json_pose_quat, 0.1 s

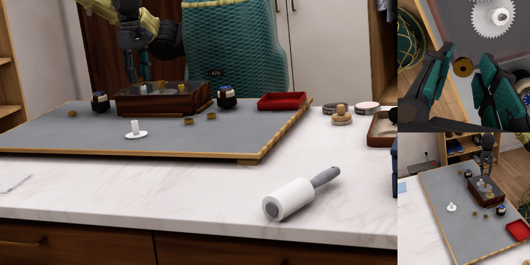R 617 -140 124, 0 0 -100, 73 -69 0, 35. Camera 2530 615 540, -91 -28 -29, -25 96 -13
{"arm": {"position": [0.617, -0.140, 0.124], "rotation": [0.001, -0.918, -0.396, -0.001], "gripper": 0.035}}

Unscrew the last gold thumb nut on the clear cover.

{"arm": {"rotation": [0.000, -0.987, -0.162, -0.003]}}
